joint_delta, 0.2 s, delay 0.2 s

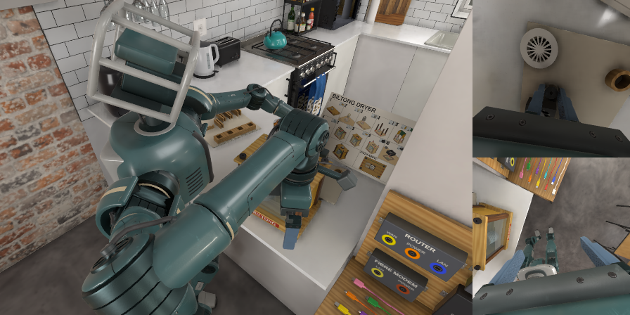R joints 150 46 -119 108 -48 96 -126, 357 -207 439, 0 0 -100, 0 -100 0, 110. L joints 75 49 -100 62 -89 67 -105, 533 405 24, 0 0 -100, 88 -47 0, 26. Torso joints 484. Base. Camera 291 -570 899, -8 76 -65, 100 10 0

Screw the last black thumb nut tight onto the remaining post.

R501501500501500500500500 L517514501525497516510492 B500500500
